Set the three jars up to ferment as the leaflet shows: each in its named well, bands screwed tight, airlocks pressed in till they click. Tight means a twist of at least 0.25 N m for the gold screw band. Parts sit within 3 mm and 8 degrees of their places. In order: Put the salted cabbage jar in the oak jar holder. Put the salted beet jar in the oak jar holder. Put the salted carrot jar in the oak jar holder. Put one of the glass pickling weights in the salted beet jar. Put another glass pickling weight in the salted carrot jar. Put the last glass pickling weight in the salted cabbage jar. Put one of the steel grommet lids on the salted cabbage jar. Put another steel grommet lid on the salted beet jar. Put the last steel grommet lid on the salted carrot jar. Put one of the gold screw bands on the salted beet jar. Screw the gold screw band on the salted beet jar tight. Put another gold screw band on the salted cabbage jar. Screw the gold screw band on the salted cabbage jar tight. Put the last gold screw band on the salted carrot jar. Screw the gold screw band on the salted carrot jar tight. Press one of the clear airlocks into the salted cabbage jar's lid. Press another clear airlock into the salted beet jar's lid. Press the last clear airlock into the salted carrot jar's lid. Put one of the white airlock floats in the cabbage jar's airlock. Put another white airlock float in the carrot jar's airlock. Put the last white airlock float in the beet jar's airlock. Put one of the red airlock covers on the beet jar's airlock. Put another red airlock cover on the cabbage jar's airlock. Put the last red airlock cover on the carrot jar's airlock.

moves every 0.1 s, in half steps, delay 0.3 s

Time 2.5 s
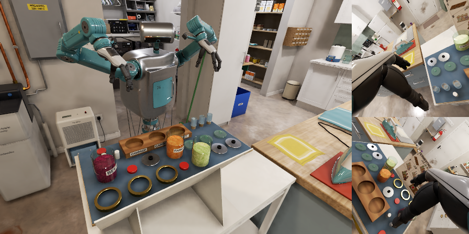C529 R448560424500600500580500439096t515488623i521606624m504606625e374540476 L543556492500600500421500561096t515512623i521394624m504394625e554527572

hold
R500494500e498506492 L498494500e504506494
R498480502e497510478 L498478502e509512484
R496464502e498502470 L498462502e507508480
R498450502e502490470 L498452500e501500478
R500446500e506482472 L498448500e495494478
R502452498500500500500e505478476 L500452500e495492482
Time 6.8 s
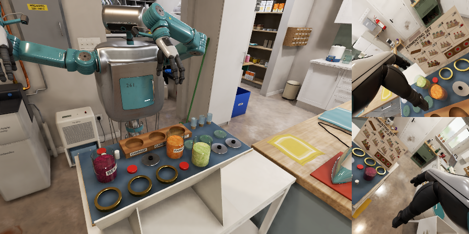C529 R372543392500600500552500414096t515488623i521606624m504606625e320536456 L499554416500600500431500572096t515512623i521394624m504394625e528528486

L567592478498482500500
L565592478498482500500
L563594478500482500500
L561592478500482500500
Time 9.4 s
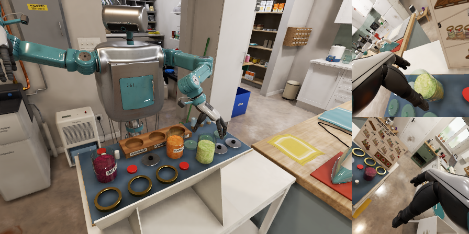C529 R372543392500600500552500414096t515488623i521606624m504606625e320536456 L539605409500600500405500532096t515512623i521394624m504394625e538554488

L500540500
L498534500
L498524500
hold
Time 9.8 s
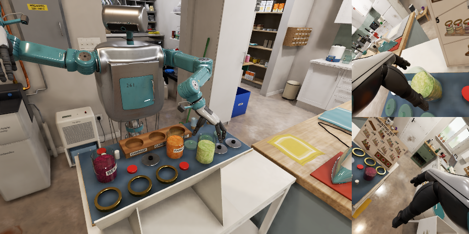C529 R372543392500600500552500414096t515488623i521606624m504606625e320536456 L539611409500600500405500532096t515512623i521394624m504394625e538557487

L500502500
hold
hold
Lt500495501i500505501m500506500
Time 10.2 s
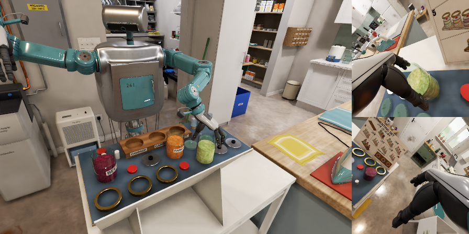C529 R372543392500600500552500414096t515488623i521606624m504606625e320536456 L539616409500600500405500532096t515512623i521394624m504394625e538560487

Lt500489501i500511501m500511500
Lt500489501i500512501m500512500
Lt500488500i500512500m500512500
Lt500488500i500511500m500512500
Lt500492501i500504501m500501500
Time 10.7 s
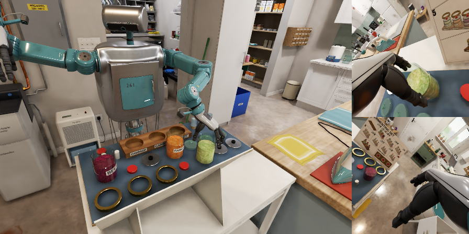C529 R372543392500600500552500414096t515488623i521606624m504606625e320536456 L539616409500600500405500533083t515502624i521405626m504404625e538560487

Lt501476500i499513501m500505500
Lt502460496i499524499m500510499
L500492500500502500500t502458495i499528499m500513499
L500476500500506500500t503457493i499530497m501516498e508480506
L498444500500516500500e514464509
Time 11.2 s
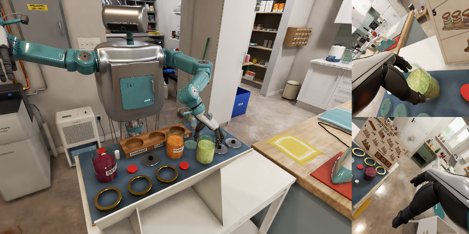C529 R372543392500600500552500414096t515488623i521606624m504606625e320536456 L539616409500600500405500533075t515497625i521408626m504407625e538560487

L496410500500530500500i499530497e525450523
L488390503500542500500e530446532
L482386505500548500500e528448534
L470394504500556500500e524452533
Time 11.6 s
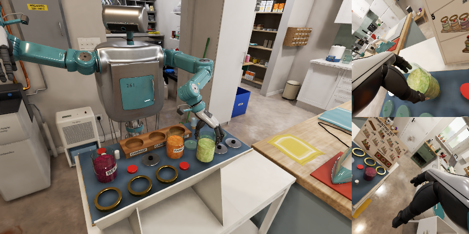C529 R372543392500600500552500414096t515488623i521606624m504606625e320536456 L539611409500600500407500538073t515496625i521408626m504408625e539556488

L456400505500564500500e520458531
L439412510500570500500e516466527
L425428514500576502500e513476521
L411450515500580502500e509488515
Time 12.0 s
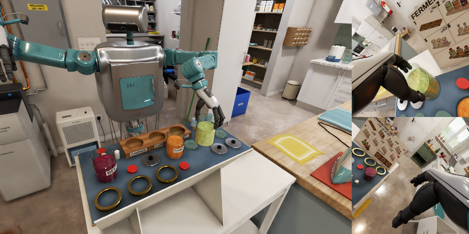C529 R372543392500600500552500414096t515488623i521606624m504606625e320536456 L535589410500600500426500568073t515496625i521408626m504408625e545545495

L401472514500580500500e504498506
L397494516500578500500
L397510516500576502500
L399524516500574502500
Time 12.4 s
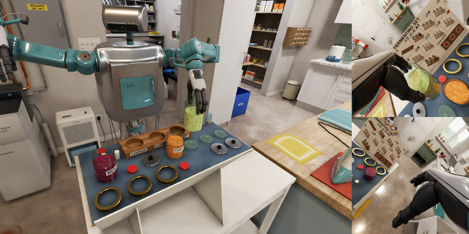C529 R372543392500600500552500414096t515488623i521606624m504606625e320536456 L517574413500600500480500598073t515496625i521408626m504408625e548540499

L399534516502572502500
L401542516502570502500
L405544514500570502500
L409550515500570500500e464540464
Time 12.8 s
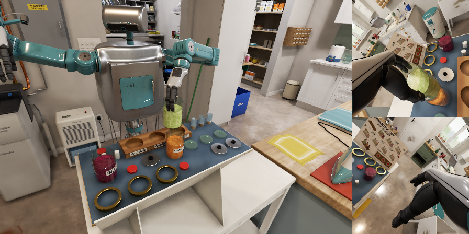C529 R372543392500600500552500414096t515488623i521606624m504606625e320536456 L495577417501600500535500594073t515496625i521408626m504408625e546546495

L411554515500572500500e456542461
L415558515500576500500e446544457
L423560514500580500500e436546456
L435554510500582500500e426538456
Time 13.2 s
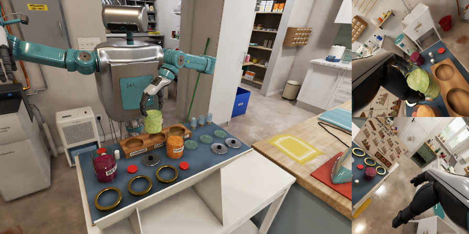C529 R372543392500600500552500414096t515488623i521606624m504606625e320536456 L478586420500600500572500569073t515496625i521408626m504408625e540553490

L447546509500582500500e420520457
L464534506500574502500e430496468
L482520503500556502500e445482477
L494508502498534500500e467482486
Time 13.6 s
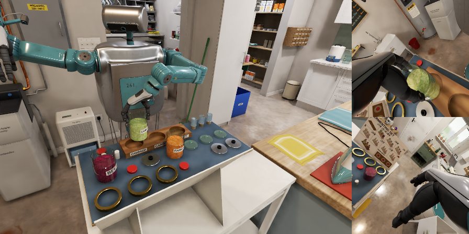C529 R372543392500600500552500414096t515488623i521606624m504606625e320536456 L461599423500600500598500518073t515496625i521408626m504408625e527563480

Le486490493
hold
hold
hold
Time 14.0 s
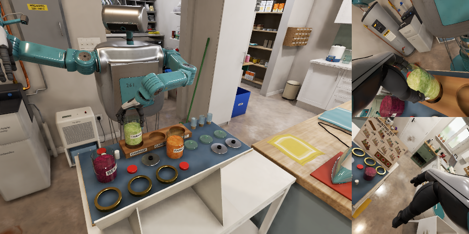C529 R372543392500600500552500414096t515488623i521606624m504606625e320536456 L456605424499600500597501476073t515496625i521408626m504408625e515561475

L502502496
L504510494e496496496
L502524496e496498496
L500532498e498506500
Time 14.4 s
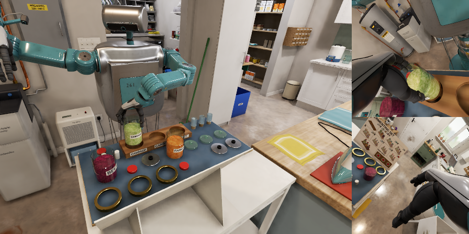C529 R372543392500600500552500414096t515488623i521606624m504606625e320536456 L456605424500600500597500475073t515496625i521408626m504408625e515561475

L500532502e498512498
L500526500
L500512500
hold
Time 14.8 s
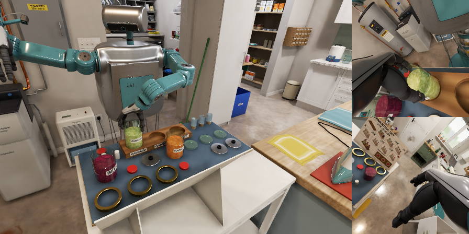C529 R372543392500600500552500414096t515488623i521606624m504606625e320536456 L457612423500600500597500475073t516496625i521408626m504408625e514562475

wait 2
R500502498
R506512494502494500500
R515530485504484498500
R530552474504472498500e508542460
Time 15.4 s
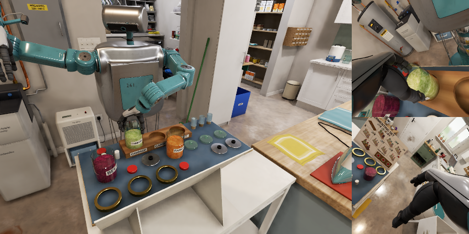C529 R372543392500600500552500414096t515488623i521606624m504606625e320536456 L457613423500600500597500475073t516496625i521408626m504408625e514563475

R546570469504462498500e517558443
R564582466504454498500e528564432
R584590469504446498500
R600590476500442498500e551566423
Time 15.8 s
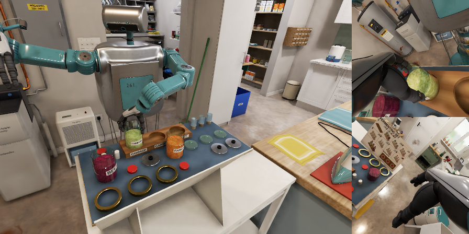C529 R375549389501600502561501421096t515488623i521606624m504606625e321540452 L457613423500600500597500475073t516496625i521408626m504408625e514563475

R609586484498440500500e558562431
R611574494494442500500e564552438
R604562504494448500500e561540447
R586546509494458498500e552532461
